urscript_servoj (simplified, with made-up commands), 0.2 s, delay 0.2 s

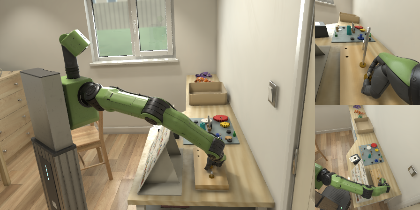R joints -51 94 61 48 107, 366 -581 30, -2 38 -93, 100 3 -1, 9, tips 18 30 107, 18 62 109, 6 45 63, -10 43 56. Torso joints 623. Base. Camera -563 -1212 737, 66 68 -32, 70 -71 -6
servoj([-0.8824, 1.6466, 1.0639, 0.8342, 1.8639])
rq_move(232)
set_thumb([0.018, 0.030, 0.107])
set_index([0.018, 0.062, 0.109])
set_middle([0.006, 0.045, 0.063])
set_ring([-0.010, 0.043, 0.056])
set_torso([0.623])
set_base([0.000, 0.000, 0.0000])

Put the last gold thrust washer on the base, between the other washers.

servoj([-0.8831, 1.6467, 1.0663, 0.8341, 1.8624])
rq_move(224)
set_thumb([0.018, 0.027, 0.107])
set_index([0.018, 0.065, 0.108])
set_base([0.000, 0.000, -0.0001])
